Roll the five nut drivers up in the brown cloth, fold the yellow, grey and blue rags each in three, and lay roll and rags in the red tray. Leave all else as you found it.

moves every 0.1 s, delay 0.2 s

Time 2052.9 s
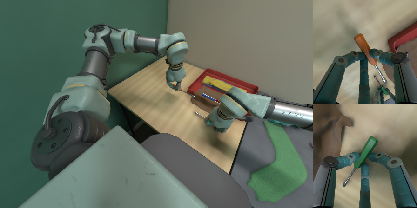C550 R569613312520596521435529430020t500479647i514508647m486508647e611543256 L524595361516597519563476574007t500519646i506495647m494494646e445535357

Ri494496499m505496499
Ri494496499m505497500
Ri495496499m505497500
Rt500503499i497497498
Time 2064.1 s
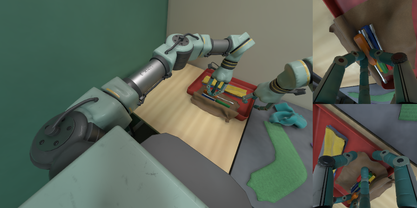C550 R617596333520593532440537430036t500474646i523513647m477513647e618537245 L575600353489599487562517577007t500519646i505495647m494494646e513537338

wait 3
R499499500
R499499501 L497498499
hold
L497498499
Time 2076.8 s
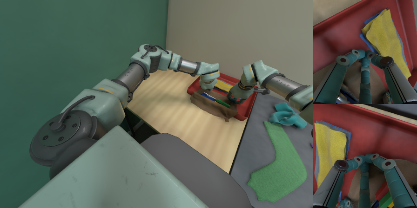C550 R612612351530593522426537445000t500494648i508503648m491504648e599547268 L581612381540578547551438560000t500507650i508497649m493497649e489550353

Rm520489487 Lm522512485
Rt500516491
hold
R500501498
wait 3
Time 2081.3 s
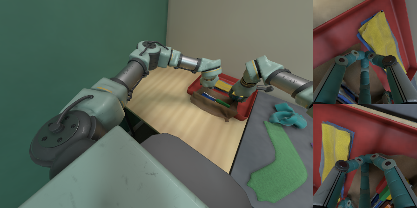C550 R612608350530593522426537444000t500495647i508502647m492505648e599544267 L581608380540579547551438560000t500507647i506496647m494496648e488547353

hold
hold
hold
hold
Lm506503496
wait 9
L500498499497500503500t500498498i496501497m505502497
L500498499493500505500t500507499i504496499m496497499
L499498499490500508500t500518500i514490500m487491500
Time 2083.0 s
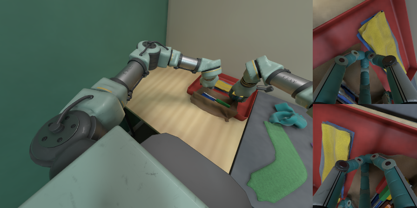C550 R612608350530593522426537444000t500495647i508502647m492505648e599544267 L581608380540579547551438560000t500507647i506496647m493496647e488547353

L498499500489500509500t500519500i518488501m483489500
L498499500488500510500t500515500i515491500m486492500
L499498500488500510500i508496500
L499498500488500511500t500502500
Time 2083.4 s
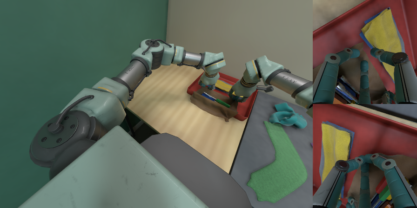C550 R612608350530593522426537444000t500495647i508502647m492505648e599544267 L580608380532587537556451567030t500524647i519487647m482488647e491545352

L499498499489500510500i500501500m499500500
L498500499490500508500t500499500
L498502498493500506500
L498504499
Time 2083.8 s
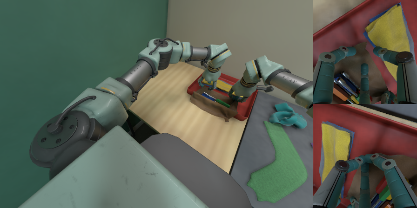C550 R612608350530593522426537444000t500495647i508502647m492505648e599544267 L580608380520595523561469573040t500528647i524485647m477486646e499544348

L499505498499500502500t500499500i499501500m500501500
L499505499
L500505498
L499505499
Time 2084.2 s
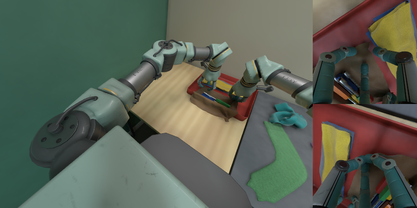C550 R612608350530593522426537444000t500495647i508502647m492505648e599544267 L579610380516597519563476574038t500527646i523486647m477486646e503544346

L499504498
L499502499
Li501500500
Lm501500500
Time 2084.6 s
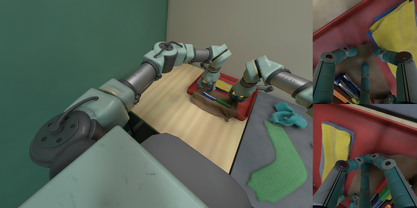C550 R612607350530593522426537444000t500495647i508502647m492505648e599544267 L579612380516597519563475574037t500527646i522487646m477487646e503546346

hold
hold
Li501500501m500499501
hold
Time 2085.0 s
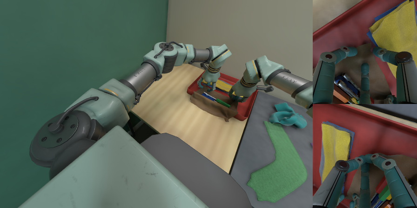C550 R612608350530593522426537444000t500495647i508502647m492505648e599544267 L579612380516597519563476574037t500527646i523487646m477487646e503546346

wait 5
Li502500501
Lm500498500
hold
hold
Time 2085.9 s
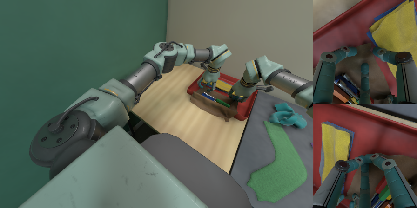C550 R612608350530593522426537444000t500495647i508502647m492505648e599544267 L579612380516597519563476574037t500527646i523487647m477487647e503546346

hold
Lm499499501
hold
Li502499501
hold
hold
Lm498499501
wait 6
Li503499500m497499500
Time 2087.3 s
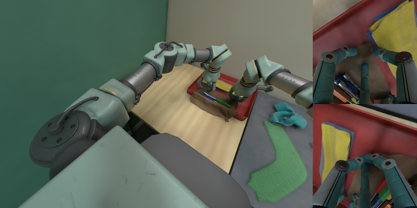C550 R612608350530593522426537444000t500495647i508502647m492505648e599544267 L579612380516597519563476574037t500527646i523487647m478487647e503546346

hold
hold
Li502498501m497499501
hold
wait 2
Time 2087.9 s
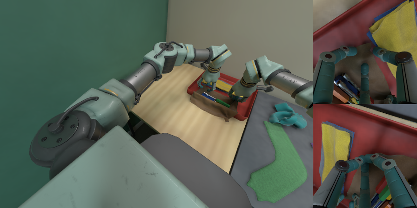C550 R612608350530593522426537444000t500495647i508502647m492505648e599544267 L579612380516597519563476574037t500527646i523487646m477487646e503546346

hold
Lm498499502
Li502498502
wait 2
Li501498501
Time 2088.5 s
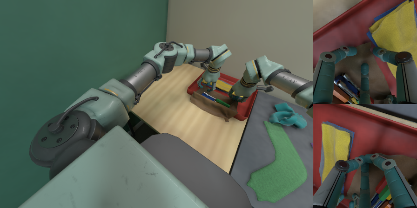C550 R612607350530593522426537444000t500495647i508502647m492505648e599544267 L579612380516597519563475574038t500527646i524487647m477487647e503546346

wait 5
Lm498499500
Li501498500
hold
hold
hold
Li501499501
Lt500495500i496502500m503502500
L499501497m504502500
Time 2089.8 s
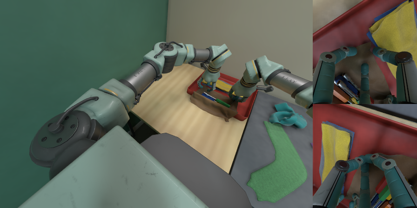C550 R612608350530593522426537444000t500495647i508502647m492505648e599544267 L579612380516597519563475574038t500527646i523487646m477487646e503546346

Lt500495500i496502500m504502500
L499500497t500495500i496502500m504502500
L499500497t500495500i496502500m504502500
L499500497t500495500i496502500m504502500
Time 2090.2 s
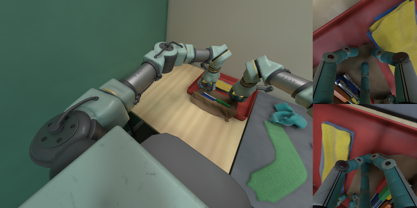C550 R612608350530593522426537444000t500495647i508502647m492505648e599544267 L579612380516597519563476574030t500522646i520489646m480489646e503546346

L499500497t500495500i496502500m504502500
L499500497t500495500i496502500m504502500
L499500497t500495500i496502500m504502500
L499500497t500495500i496502500m504502500
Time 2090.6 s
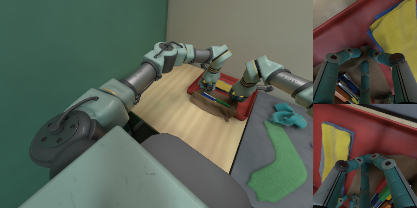C550 R612608350530593522426537444000t500495647i508502647m492505648e599544267 L579612379516597519563476574019t500516646i516491646m484491646e503546346

L499500497t500495500i496502500m504502500
L499500497t500495500i496502500m504501500
L499500497t500495500i496502500m504501500
Lt500495500i496502500m505501500
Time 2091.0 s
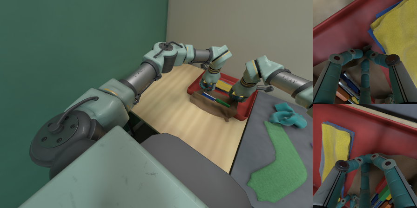C550 R612607350530593522426537444000t500495647i508502647m492505648e599544267 L579612378516597519563476574009t500510647i512494646m487494646e503546346

Lt500494500i495502500m505501500
Lt500493499i498500500m506502500
Lt500497498m506502499
Lt500498498m507503499
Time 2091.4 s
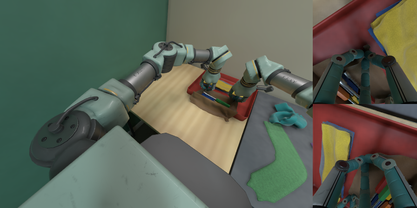C550 R612607350530593522426537444000t500495647i508502647m492505648e599544267 L579612378516597519563475574004t500507648i510495647m489495647e503546346

Lm507503499
Lm507503499
Lt500495498i495502498m505501497
Lt500490495i489506494m511505493
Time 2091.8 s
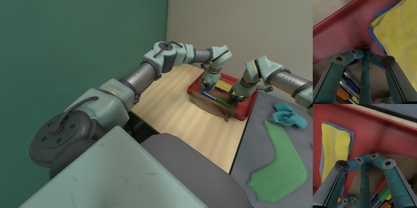C550 R612608350530593522426537444000t500495647i508502647m492505648e599544267 L579612378516597519563475574001t500507648i511495648m493498648e503546346

Lt500484492i483509490m517508488
Lt500483491i481510488m520510487
hold
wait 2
L499498499
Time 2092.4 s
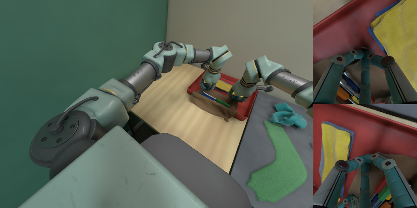C550 R612608350530593522426537444000t500495647i508502647m492505648e599544267 L579612378516597519563475574000t500506648i510494647m493498648e503546346

L498497499
L498495499
L498493498
L499491498
L499491498
L499491498
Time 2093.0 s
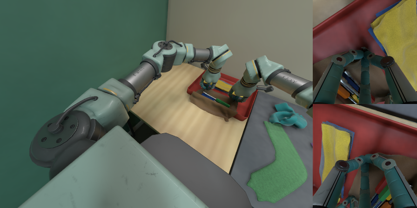C550 R612608350530593522426537444000t500495647i508502647m492505648e599544267 L579611378516597519563476574000t500505648i509494647m493497648e502545346

L499492498
L499493498
L499495498i482511488
L499496499
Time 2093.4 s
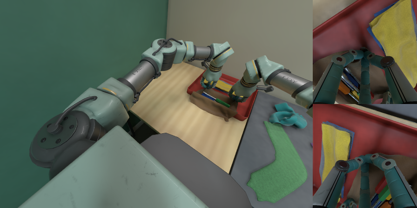C550 R612608350530593522426537444000t500495647i508502647m492505648e599544267 L579609378516597519563475574000t500505648i509494647m493497648e502543347

hold
L499498499
hold
hold
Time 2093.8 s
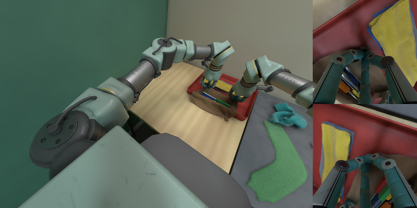C550 R612608350530593522426537444000t500495647i508502647m492505648e599544267 L579608378516597519563476574000t500505648i509494647m493497648e502543347

hold
hold
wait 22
R498496496501494502500 L497496497499504499500
R497494494501488504500 L495494495498508498500
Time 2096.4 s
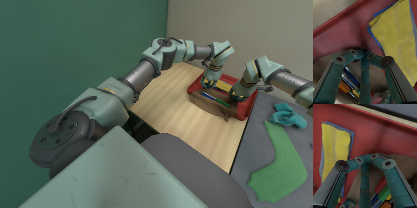C550 R612608350530593522426537444000t500495647i508502647m492505648e599544267 L579608378516597519563476574000t500505648i509494647m493497648e502543346

R497492492501483505500 L493491494497511497500
R496492492500482506500 L494491493497512497500
R496492492501481506500 L494492495497513497500
R497493493501481505500 L494493495497515497500
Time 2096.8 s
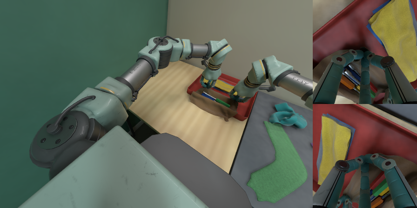C550 R611606349522594527433535434000t500495647i508502647m491505648e603543263 L578606376520597515569476568000t500505648i509494647m493497648e499542348

R498494493502480504500 L494494496498516496500
R498495493502480504500 L494494495498517495500
R497495493503479504500 L494494496498517495500
R497495493503480504500 L494495495498518495500
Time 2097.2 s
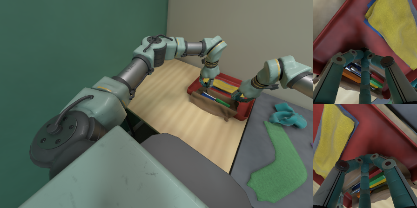C550 R609604347509594532449532420000t500495647i508503647m491505648e608543258 L576604375526596507579475555000t500505648i509494647m493497648e493542351

R498495494503480504500 L495495496498518495500
R498494494503480503500 L495495496498518495500m520510486
R498495494503479503500 L495495496498518495500
R498495494503479503500 L494495496499518495500
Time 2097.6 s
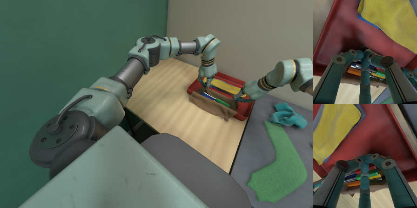C550 R608603345496593536469533411000t500495647i508503647m491505648e612545254 L575603373532595498588471537000t500505648i509494647m493497648e488543353

R498496494503480502500 L495495496500518494500
R497497494504480500500 L495496497502518494500
R497497494505480498500 L495497496502519494500
R498497494506480498500 L495498496503520494500
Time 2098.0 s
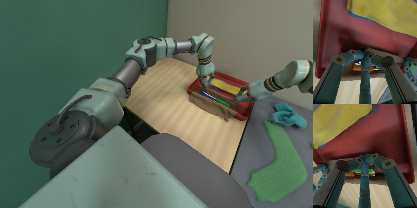C550 R607601344484592537491536407000t500495647i508503647m491505648e614546251 L573601372537592489592465517000t500505648i509494647m493497648e485545354

R498497494506480498500 L495498496503520494500
R498498495506480498500 L495498496503519494500
R497498495506480498500 L496497496503519494500
R497498495506480498500 L495497496503519494500
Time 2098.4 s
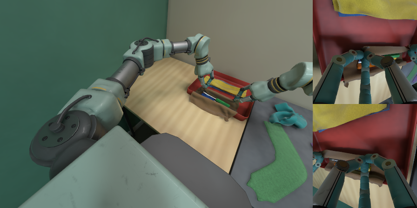C550 R606601342477589538516542411000t500496647i508503647m491504648e616548249 L572601371541590483590458493000t500505648i509494647m493498648e482547355

R497497494506480498500 L496497496503519494500
R498497494506480498500 L495497496503519494500
R498497495505481498500 L496498496503519495500
R497498496505483499500 L496498496502517495500
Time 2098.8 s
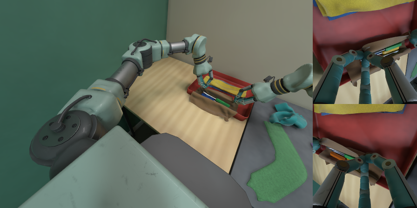C550 R605600341470587538538548421000t500496647i508503647m491504648e617549248 L571600370543587476582452471000t500505648i508494647m493498648e480548355

R497498497503489499500 L498498497501511497500
hold
hold
hold
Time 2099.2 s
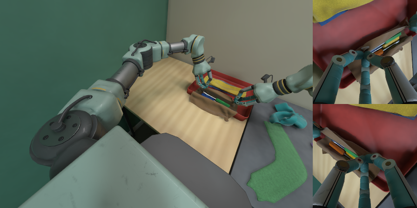C550 R604600340464586537553551432000t500496647i508503647m491504648e617550248 L570600369542586470573448455000t500505648i508494647m493498648e481549355

L499498498501500500500
hold
hold
R500499498503494498500 L498498499502505498500
R499499497505489496500 L498498498504511496500
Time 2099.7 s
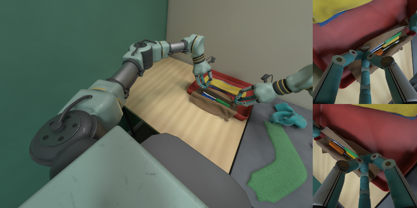C550 R604600340464586536553551432000t500496647i508503647m491504648e617549248 L570600369542586470573448455000t500505648i508494647m493498648e481549355

R499499497507484495500 L497498498506516494500
R499498497508483495500 L497498498507517493500
R499498497508482495500 L497498498507517493500
R499498496508482494500 L497498498507517493500
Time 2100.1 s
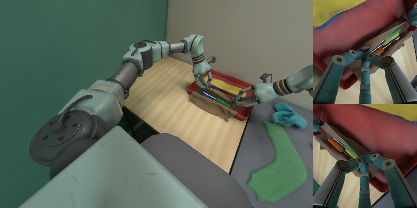C550 R604600340463586537562552441000t500496647i507503647m491504648e617550247 L569600368542585469565448445000t500505648i508493647m493498648e480549355

R498498496508482494500 L497498498507517493500
R499499496509482494500 L497498498507517493500
R499499497509482494500 L498499498507518493500
R499499497508483494500 L498499497507518493500
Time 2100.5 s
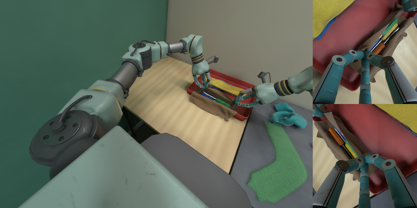C550 R604600339461585537577552462000t500496647i507503647m491504648e617550247 L569600368543584467547448428000t500505648i508493647m493498648e480549356

R499498497508483494500 L498498497507518493500
R499498496508483494500 L497498497507517493500
R499498496508482494500 L497498498508517493500
R498499496508482494500 L497499497508516493500
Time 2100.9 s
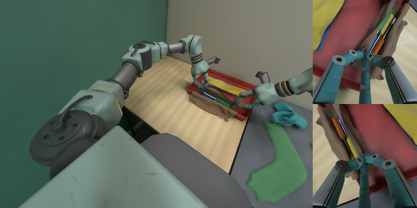C550 R604600338459584537586549485000t500496647i507503647m491504648e617551246 L568600368543583465525452416000t500505648i508493647m493498648e480550356

R498499496509483494500 L497499497508516494500
R497500495509483493500 L496499496508516494500
R497499495509483493500 L496499496509516493500
R497499495509483492500 L496499496509516493500
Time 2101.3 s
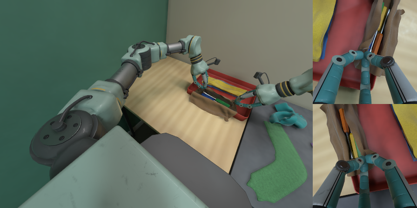C550 R603600338457583536590542510000t500497647i507505647m494502647e618551246 L567600367543583464503459409000t500505648i508493647m493498648e479550356

R497499496509483493500 L496499496508516493500
R497500496509483493500t500513492 L496499496508516493500
R497500495508483493500 L497499496508516493500
R497500495508483492500 L497500496509516493500
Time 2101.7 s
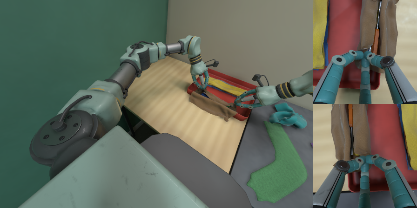C550 R603600336458583536589531533000t500497647i507505647m493504647e619551244 L566600367543583464481470407000t500505648i508493647m493498648e477550356

R497499495508484493500t500507496i489493494m511494494 L497499496508515494500
R498499496508486494500t500502498i495497497m506498497 L497499496507514494500
R498499497505491496500m505498497 L497499497505509496500
Ri495498497
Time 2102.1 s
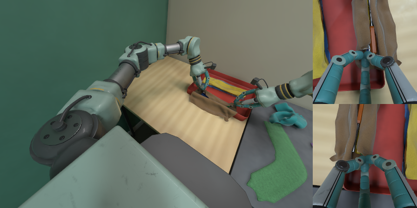C550 R602601335457583536582519554000t500496647i507504647m493504647e619552243 L565600366543583464460482410000t500505648i508493647m493498648e476551356

Rt500503498
Rm506498497
Rt500503498
R499499498
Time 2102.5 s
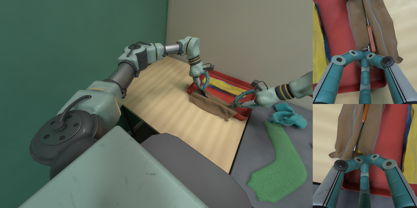C550 R602601335458583536578513561000t500495647i508504647m492504647e620552243 L565601365543583464452487413000t500505648i508493647m493498648e475551357

R499500497501499500500t500503498 L499499498
R498501496m505499497 L498500497500501500500
R497501495501498499500 L497501496501502499500
R496501495i495499497 L496501496
R497502495501499499500 L496502496501501499500
